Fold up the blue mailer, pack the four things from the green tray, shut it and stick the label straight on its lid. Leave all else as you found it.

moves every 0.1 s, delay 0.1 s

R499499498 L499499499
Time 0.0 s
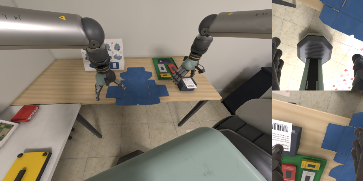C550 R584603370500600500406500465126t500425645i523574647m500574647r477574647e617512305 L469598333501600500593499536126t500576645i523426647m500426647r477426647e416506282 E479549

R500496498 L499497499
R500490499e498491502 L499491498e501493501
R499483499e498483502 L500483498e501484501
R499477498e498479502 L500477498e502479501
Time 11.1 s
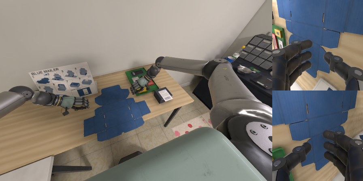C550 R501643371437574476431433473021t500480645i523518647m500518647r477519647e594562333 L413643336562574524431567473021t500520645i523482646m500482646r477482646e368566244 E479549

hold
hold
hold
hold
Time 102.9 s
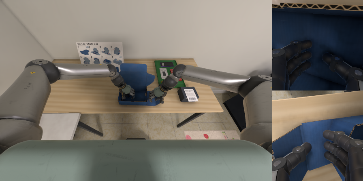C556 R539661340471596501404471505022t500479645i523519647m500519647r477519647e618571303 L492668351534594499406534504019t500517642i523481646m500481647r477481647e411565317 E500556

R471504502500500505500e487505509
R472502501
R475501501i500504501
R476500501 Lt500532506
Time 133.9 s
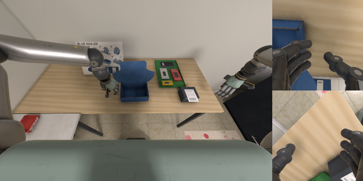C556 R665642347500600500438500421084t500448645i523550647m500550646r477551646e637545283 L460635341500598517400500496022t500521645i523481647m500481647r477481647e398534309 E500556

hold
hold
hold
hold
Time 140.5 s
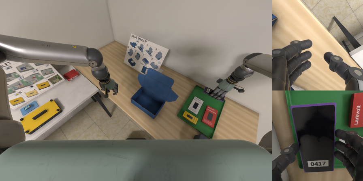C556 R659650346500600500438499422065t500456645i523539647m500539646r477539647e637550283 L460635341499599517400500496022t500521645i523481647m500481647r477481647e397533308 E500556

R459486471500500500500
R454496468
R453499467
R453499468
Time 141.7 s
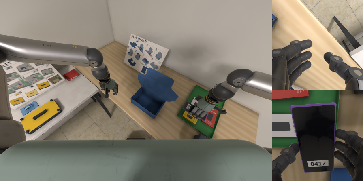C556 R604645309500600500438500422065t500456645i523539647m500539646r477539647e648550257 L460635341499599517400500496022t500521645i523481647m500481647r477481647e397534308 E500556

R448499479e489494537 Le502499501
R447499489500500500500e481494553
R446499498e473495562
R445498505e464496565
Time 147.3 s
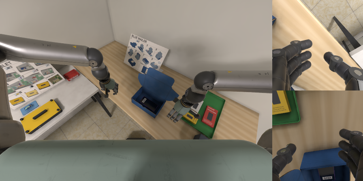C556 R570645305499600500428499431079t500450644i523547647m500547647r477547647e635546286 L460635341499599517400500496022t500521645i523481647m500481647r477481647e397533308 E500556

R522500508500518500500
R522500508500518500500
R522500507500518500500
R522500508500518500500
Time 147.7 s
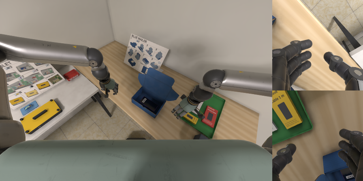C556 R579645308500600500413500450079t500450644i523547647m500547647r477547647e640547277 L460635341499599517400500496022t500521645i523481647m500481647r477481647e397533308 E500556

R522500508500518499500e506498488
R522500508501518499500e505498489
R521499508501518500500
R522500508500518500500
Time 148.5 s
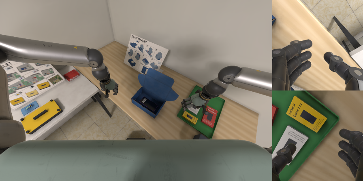C556 R601647316499600500400499507079t500450644i523547647m500547647r477547647e645549265 L460636341499599517400500496022t500521645i523481647m500481647r477481647e397534308 E500556

R521499508500518499500
R521500508501517500500
R522500507501517500500
R523499508500518500500
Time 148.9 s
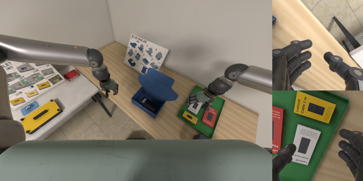C556 R610647320500600500406500534079t500450644i523547647m500547647r477547647e646549263 L460636341499599517400500496022t500521645i523481647m500481647r477481647e397534308 E500556

R522499508500518500500
R522500508500518499500
R518500507500516499500
R509499503
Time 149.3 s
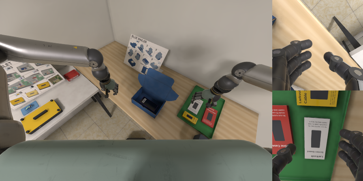C556 R621648324500600500419500558079t500450644i523547647m500547647r477547647e646550261 L460636341499599517400500496022t500521645i523481647m500481647r477481647e397534308 E500556

R502498500501502500500
hold
hold
R503516506500501500500t500498500i500503500m500503500r500503500
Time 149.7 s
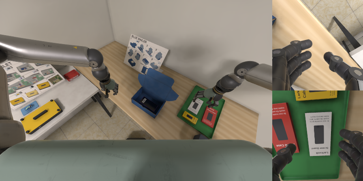C556 R623647325500600500423500564079t500450644i523547647m500547647r477547647e646550261 L460636341499599517400500496022t500521645i523481647m500481647r477481647e397534308 E500556

R508532513500502500500t500496500i500505500m500505500r500505500e494504521
R508536513500502500500e492503522
R507533510501502500500
R503528504
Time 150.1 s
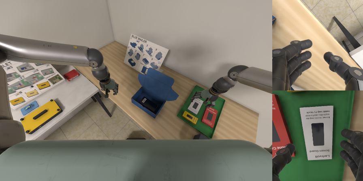C556 R626658329499600500425500566085t500448645i523551647m500551647r477551647e644551268 L460636341499599517400500496022t500521645i523481647m500481647r477481647e397533308 E500556

R500522500
R499514499
R499509499
R499504499
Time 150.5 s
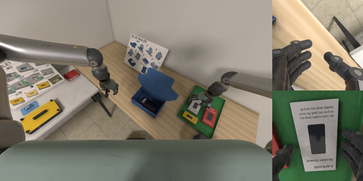C556 R627668331499600500425499567087t500447645i523552647m500552647r477552647e643554272 L460636341499599517400500496022t500521645i523481647m500481647r477481647e397533308 E500556

hold
Rm500501500
hold
Rt500505500i500498500m500498500r500498500
Rt500507500i500494500m500495500r500495500
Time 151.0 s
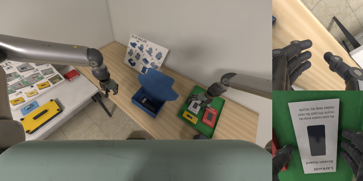C556 R627669331499600501425498567088t500446644i523552646m500552646r477552647e643554272 L460636341499599517400500496022t500521645i523481647m500481647r477481647e397533308 E500556

Rt500506500
Ri500494500m500494500r500495500
Ri500494500m500494500r500495500
Ri500494500r500495500
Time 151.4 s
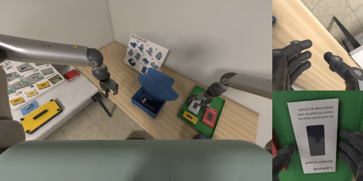C556 R627669331499600501425499567079t500450644i523547646m500547646r477548646e643554272 L460636341499599517400500496022t500521645i523481647m500481647r477481647e398533308 E500556

Rt500503500i500494500m500494500r500495500
Rt500504500i500494500m500494500r500495500
Rt500505501i500494501r500495501
Ri500494501m500495501r500495501
Rt500500501m500500501r500495500
hold
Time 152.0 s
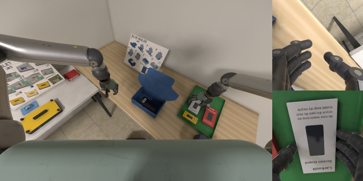C556 R627669331499600501425498567072t500452645i523542646m500542646r477543647e643554272 L460636341499599517400500496022t500521645i523481647m500481647r477481647e397533308 E500556

Ri500499500r500500499
Rt500504500i500499500m500498500r500500499
Rt500508500i500497500m500496500r500498500
Rt500511499i500495499m500495499r500495500
Rm500494499
Ri500494500r500495500
Rm500494500r500494500
Rt500509500
hold
R500500498
R500495498
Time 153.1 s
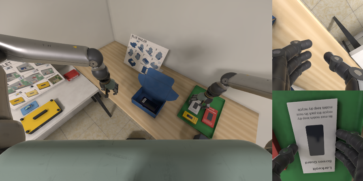C556 R627669331499600501425498567069t500454645i523541646m500541646r477540646e643554272 L460636341499599517400500496022t500521645i523481647m500481647r477481647e397533308 E500556

R500488499500499500500
R499480500500494500500
R499475499500487499500
R499472499500483499500
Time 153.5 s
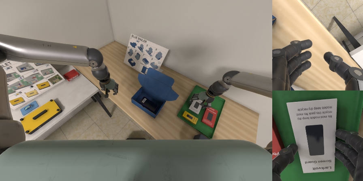C556 R627665331499600501423498564069t500454645i523540647m500540647r477540647e643553270 L460636341499599517400500496022t500521645i523481647m500481647r477481647e397533308 E500556

R499472499500482500500
R499474499500482500500
R497476497499482499500
R494479495499482499500
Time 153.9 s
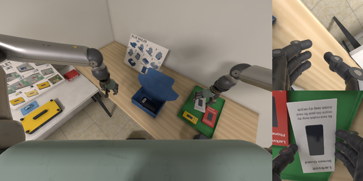C556 R627653331499600501409498541069t500454645i523540647m500540647r477540647e645550266 L460636341499599517400500496022t500521645i523481647m500481647r477481647e397533308 E500556

R491482493500481500500
R489487489500481500500
R486490488500481500500
R483494485500482499500
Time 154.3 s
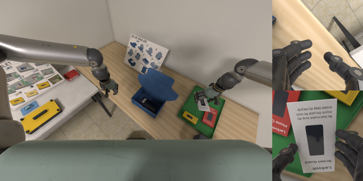C556 R624646328499600501401499513069t500454645i523540647m500540647r477540647e646548263 L460636341499599517400500496022t500521645i523481647m500481647r477481647e397533308 E500556

R481496484500482499500
R480498483499481500500
R479499482499481500500
R478500481500482500500e500498499 Le502501501
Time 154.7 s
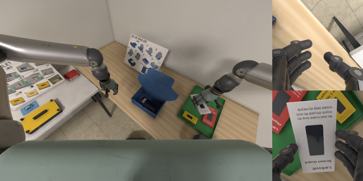C556 R616644322500600501401500485069t500454645i523540647m500540647r477540647e647549260 L460636341499599517400500496022t500521645i523481647m500481647r477481647e397533308 E500556

R478500481500482500500
R479499482500481500500
R479500482499481500500
R479500482500482500500
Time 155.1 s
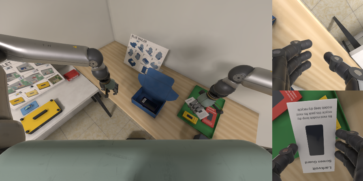C556 R608645315500600500408500461069t500454645i523540647m500540647r477540647e647548259 L460636341499599517400500496022t500521645i523481647m500481647r477481647e397533308 E500556

R479500482500482500500
R479499483500482500500
R477499484500482500500
R473500486500484500500
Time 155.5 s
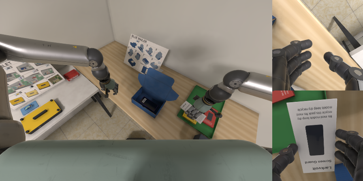C556 R598645307500600500425500434069t500454645i523540647m500540647r477540647e647549259 L460636341499599517400500496022t500521645i523481647m500481647r477481647e397533308 E500556

R468500488500487500500e491494526
R458499493500492500500
R451498499
R446499504
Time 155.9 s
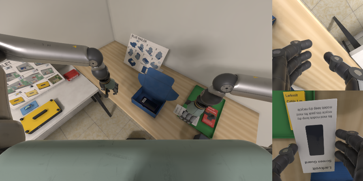C556 R584645303500600501439501421069t500454645i523540647m500540647r477540647e643546271 L460635341499599517400500496022t500521645i523481647m500481647r477481647e397533308 E500556

R446499509
R450498518e456494555
R454498525e457493546
R456498530500500501500e456494539
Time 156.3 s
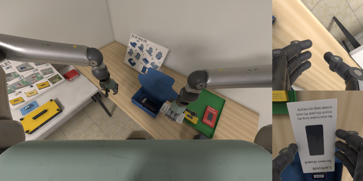C556 R564645305501600500439500421069t500454645i523540647m500540647r477540647e626543297 L460635341499599517400500496022t500521645i523481647m500481647r477481647e398533308 E500556

R458498532e459498532
R459499534e458500528
R460503534
R463509534
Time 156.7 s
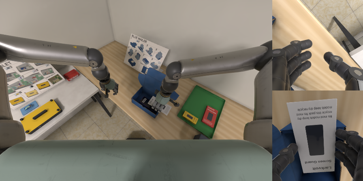C556 R542645321500600500439500421069t500454645i523540647m500540647r477540647e607542312 L460636341499599517400500496022t500521645i523481647m500481647r477481647e398533308 E500556

R469517531
R482527519
R495535506
R501535500
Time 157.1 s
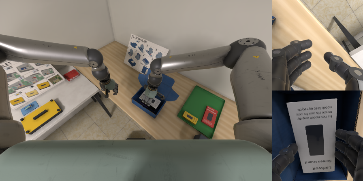C556 R529653334500600499439499421069t500454645i523540647m500540647r477540647e593548319 L460636341499599517400500496022t500521645i523481647m500481647r477481647e398533308 E500556

R502529499
R501520499
R501513498
Re497501501
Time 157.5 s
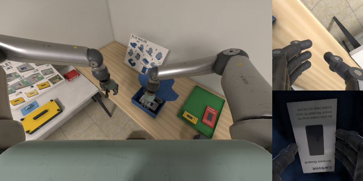C556 R529666334500600500439499421069t500454645i523540647m500540647r477540647e590557320 L460636341499599517400500496022t500521645i523481647m500481647r477481647e398533308 E500556

R501501499
hold
hold
Rt500505500i500498500m500498500r500498500
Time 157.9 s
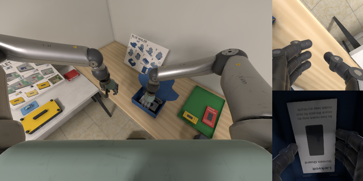C556 R529667334500600500439500421069t500453645i523540647m500540647r477540647e590557320 L460636341499599517400500496022t500521645i523481647m500481647r477481647e398533308 E500556

Rt500499500i500499500m500499500r500499500
Ri500501500m500501500r500501500
Ri500501500m500501500r500501500
Rt500499500i500502500m500502500r500502500
Ri500502500m500502500
Rt500495500i500505500m500505500r500505500
R500500499500500500500t500495500i500506500m500506500r500507500
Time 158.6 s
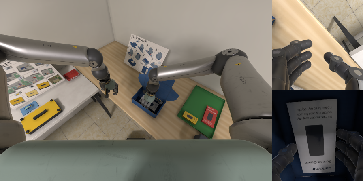C556 R529667334500600500439500421073t500451645i523542647m500542647r477542647e590557320 L460636341499599517400500496022t500521645i523481647m500481647r477481647e398533308 E500556

Rt500494500r500506500
hold
Rm500502500
Ri500501500
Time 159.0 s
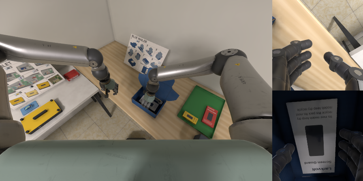C556 R529668334500600500439500421084t500446645i523548647m500548647r477548647e590557320 L460636341499599517400500496022t500521645i523481647m500481647r477481647e398533308 E500556

Rt500499499
hold
R501491499t500500499
R501477499
R500464499t500501500
R500455498t500503501
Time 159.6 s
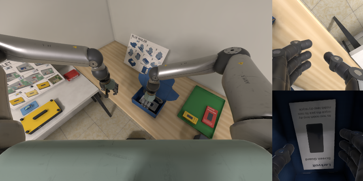C556 R529665334500600500439500421085t500446644i523548647m500548647r477548647e591554320 L460636341499599517400500496022t500521645i523481647m500481647r477481647e398533308 E500556

R509458490
R522470476t500503501
R533482466t500502500e534487483
R539492463e538491479
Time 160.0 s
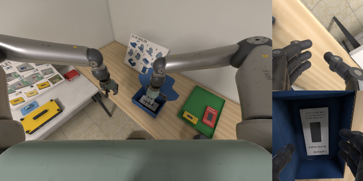C556 R534646329500600500439500421082t500448645i523548647m500548647r477548647e599544317 L460636341499599517400500496022t500521645i523481647m500481647r477481647e398533308 E500556

R541497464
R542500465
R542501467
R544501468
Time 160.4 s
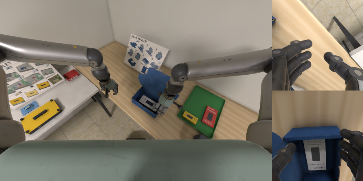C556 R549644316500600501439500421081t500450645i523548647m500548647r477548647e617542306 L460636341499599517400500496022t500521645i523481647m500481647r477481647e397533308 E500556

R542501473500504500500
R536501483500511500500
R532501491499516499500
R530501496499518499500
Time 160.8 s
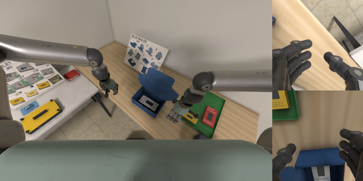C556 R569645304499600501433500426081t500450645i523548647m500548647r477548647e634545287 L460636341499599517400500496022t500521645i523481647m500481647r477481647e397533308 E500556

R531500499500519500500
R532500499500519500500
R531500498500518500500
R531500498500519500500
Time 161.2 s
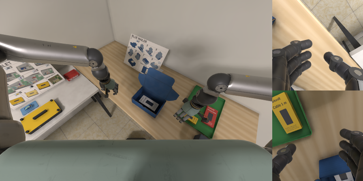C556 R583645303500600500415500447081t500450645i523548647m500548647r477548647e643547271 L460636341499599517400500496022t500521645i523481647m500481647r477481647e397533308 E500556

R532500499500519499500
R532500499500519499500
R530500499500518500500
R531500499500518500500
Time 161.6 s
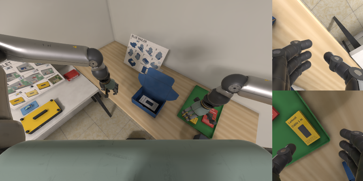C556 R597646302500600500404500473081t500450645i523548647m500548647r477548647e648550257 L460636341499599517400500496022t500521645i523481647m500481647r477481647e397533308 E500556

R531500498500519499500
R531500498501519499500
R531500499501519499500
R531500499500518500500
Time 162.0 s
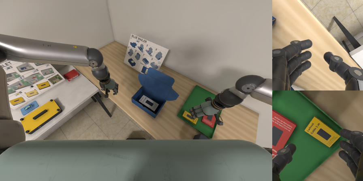C556 R611646302500600500400500502081t500450645i523548647m500548647r477548647e649552245 L460636341499599517400500496022t500521645i523481647m500481647r477481647e397533308 E500556

R531500499500519500500
R530500499500519500500
R531500499500519499500
R532500498500518499500
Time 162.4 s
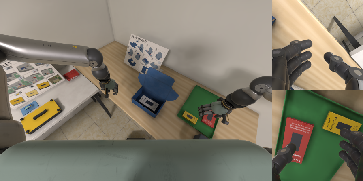C556 R625647302499600500405499530081t500450645i523548647m500548647r477548647e650553238 L460636341499599517400500496022t500521645i523481647m500481647r477481647e397533308 E500556

R531499498500518500500
R530499499500519500500
R524500499500515499500
R511500499
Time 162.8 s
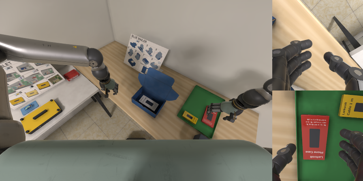C556 R639647302499600500417499556081t500450645i523548647m500548647r477548647e649553234 L460636341499599517400500496022t500521645i523481647m500481647r477481647e397533309 E500556

hold
R498498499
hold
R501508504501501500500t500497500i500503500m500503500r500503500
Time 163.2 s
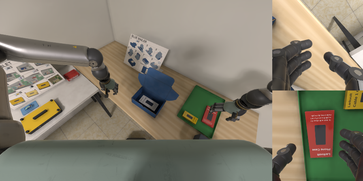C556 R642647302500600500420500560081t500450645i523548647m500548647r477548647e649553233 L460636341499599517400500496022t500521645i523481647m500481647r477481647e397533308 E500556

R504524514
R504534518500501501500
R503534516t500499500
R502529509
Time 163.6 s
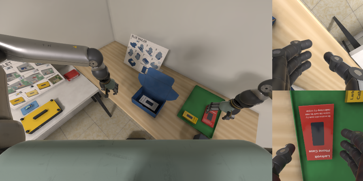C556 R644654306500600500421499561085t500448645i523550647m500551647r477551647e649553242 L460636342499599517400500496022t500521645i523481647m500481647r477481647e397533309 E500556

R499522503
R498515499
R498509499
R498506500
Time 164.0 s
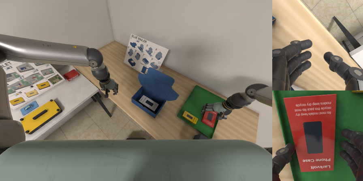C556 R644666309499600500421499561086t500448645i523551647m500551647r477551647e649554248 L460636341499599517400500496022t500521645i523481647m500481647r477481647e397533308 E500556

R498505500
R498503499
hold
R499502499
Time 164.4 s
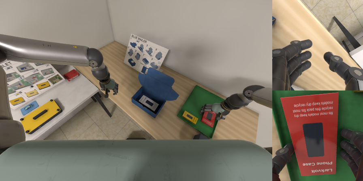C556 R644669310499600501421499561086t500447645i523550647m500551647r477551647e649554250 L460636341499599517400500496022t500521645i523481647m500481647r477481647e397533308 E500556

Ri500502500
hold
Rt500505500i500497500m500497500r500496500
Rt500506500i500495500m500495500r500495500
hold
Ri500495500m500495500r500495500
Ri500494500m500495500r500495500
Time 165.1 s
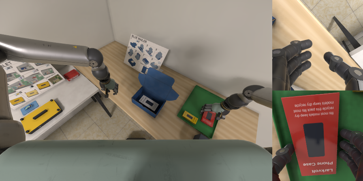C556 R644669310499600501421499561082t500449645i523548646m500549646r477548646e649554250 L460636342499599517400500496022t500521645i523481647m500481647r477481647e398533309 E500556

Rm500495500r500495500
Rt500505500i500494500m500494500r500495500
Ri500494500r500495500
Rt500501500m500494500r500495500
Ri500499500r500499500
Rt500502500m500499500
